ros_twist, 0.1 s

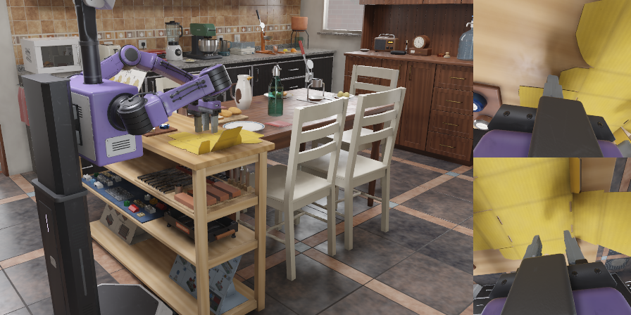R 532 -31 80, 0 0 -100, -1 -100 0, 46. L 624 169 22, 0 0 -100, -1 -100 0, 0. Base. Camera -640 -1480 571, 64 70 -32, 74 -68 -1

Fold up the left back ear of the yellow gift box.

right_twist: {linear: {x: -0.004, y: 0.012, z: -0.154}, angular: {x: 0.01, y: -0.12, z: 0.00}}
right_gripper: {position: 0.072}
left_twist: {linear: {x: 0.000, y: 0.000, z: 0.000}, angular: {x: 0.00, y: 0.00, z: 0.00}}
left_gripper: {position: 0.000}
cmd_vel: {linear: {x: 0.000, y: 0.000}, angular: {z: 0.00}}
